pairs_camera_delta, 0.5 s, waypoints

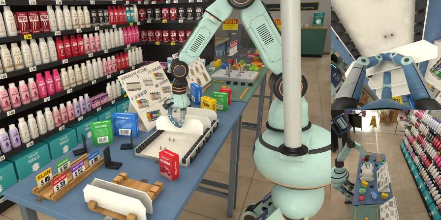R 59 62 1212, 1 91 41, -35 -38 86, 0, tips 0 -8 146, 7 -1 143, -5 8 145. Base. Camera 565, -3 -94 -35

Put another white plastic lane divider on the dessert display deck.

position x=-1 y=-1 z=+1 rotation rx=+1.0 ry=+4.0 rz=+1.8 grip=+3 thumb thumb_x=+0 thumb_y=+15 thumb_z=-9 index index_x=-15 index_y=-4 index_z=-9 middle middle_x=+15 middle_y=-14 middle_z=-12
